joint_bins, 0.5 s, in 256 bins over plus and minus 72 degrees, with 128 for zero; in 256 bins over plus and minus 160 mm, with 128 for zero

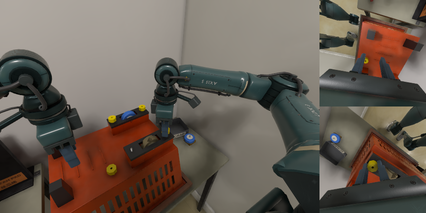R joints 86 54 -78 114 -89 99 5, 415 -225 315, -1 -1 -100, -81 59 0, 27. L joints 104 25 -90 105 -76 92 -2, 400 48 367, 0 0 -100, 99 13 0, 42. Torso joints 413. Base. Camera 108 -41 659, 73 -38 -57, -46 -89 0

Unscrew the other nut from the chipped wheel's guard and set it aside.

130 128 127 128 129 128 23 53 129 128 128 128 129 129 128 97 125 128 128 128
